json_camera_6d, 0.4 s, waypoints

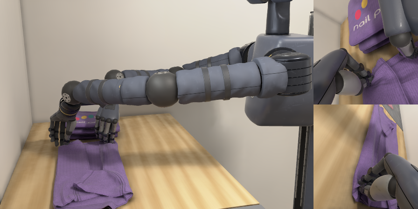R -163 123 1256, -14 97 22, 3 23 -97, 0, tips 13 39 125, 21 50 125, 2 49 126, -13 47 122, -28 49 110. L -311 132 1229, -16 97 16, 40 21 -89, 0, tips 14 -47 123, 22 -48 125, 6 -47 125, -13 -47 122, -28 -48 110. Base. Camera 1226, -2 -97 -23
{"right": {"position": [-0.163, 0.123, 1.256], "rotation": [0.989, 0.132, 0.063, 0.032, 0.226, -0.974], "gripper": 0.000, "thumb": [0.013, 0.039, 0.125], "index": [0.021, 0.050, 0.125], "middle": [0.002, 0.049, 0.126], "ring": [-0.013, 0.047, 0.122], "little": [-0.028, 0.049, 0.110]}, "left": {"position": [-0.311, 0.132, 1.229], "rotation": [0.902, 0.079, 0.424, 0.400, 0.213, -0.891], "gripper": 0.000, "thumb": [0.014, -0.047, 0.123], "index": [0.022, -0.048, 0.125], "middle": [0.006, -0.047, 0.125], "ring": [-0.013, -0.047, 0.122], "little": [-0.028, -0.048, 0.110]}, "base": [0.000, 0.000, 0.000]}

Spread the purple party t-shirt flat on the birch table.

{"right": {"position": [-0.164, 0.117, 1.256], "rotation": [0.989, 0.129, 0.066, 0.032, 0.244, -0.969], "gripper": 0.000, "thumb": [0.019, 0.073, 0.108], "index": [0.019, 0.031, 0.117], "middle": [0.005, 0.039, 0.121], "ring": [-0.013, 0.047, 0.122], "little": [-0.027, 0.049, 0.110]}, "left": {"position": [-0.312, 0.126, 1.227], "rotation": [0.899, 0.076, 0.431, 0.408, 0.211, -0.888], "gripper": 0.000, "thumb": [0.019, -0.073, 0.108], "index": [0.019, -0.031, 0.116], "middle": [0.005, -0.038, 0.120], "ring": [-0.013, -0.047, 0.122], "little": [-0.028, -0.048, 0.110]}, "base": [0.000, 0.000, 0.000]}
